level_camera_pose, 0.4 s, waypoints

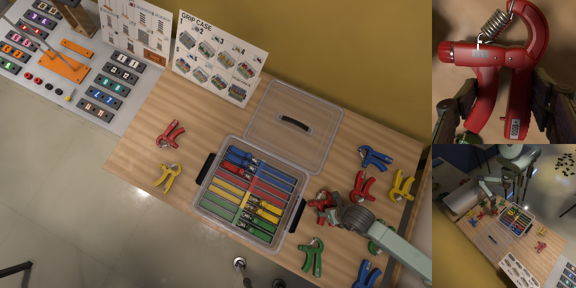R 462 1032 -31, 4 100 6, 98 -5 19, 59. Base. Camera 1090, 0 97 24, 100 0 0
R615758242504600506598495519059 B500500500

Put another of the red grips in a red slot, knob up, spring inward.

R617755247510598517573481566047
